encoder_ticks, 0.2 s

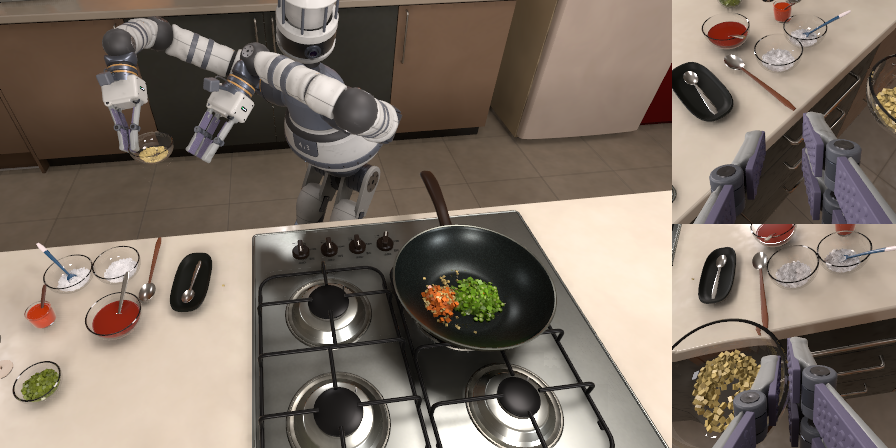R joints 151 47 75 93 120 56 11, 526 -127 158, 49 54 -68, 61 -77 -18, 4. L joints 146 22 96 114 76 94 89, 449 30 162, 78 -3 -62, -3 -100 1, 26. Torso joints 385. Camera 935 766 729, -58 -44 -69, -61 79 0
3763,2588,2899,3104,3409,2689,2169,4,3710,2301,3144,3343,2912,3122,3063,26,385

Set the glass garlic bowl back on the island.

3763,2588,2899,3104,3410,2688,2169,0,3725,2306,3194,3371,2944,3083,3004,66,385
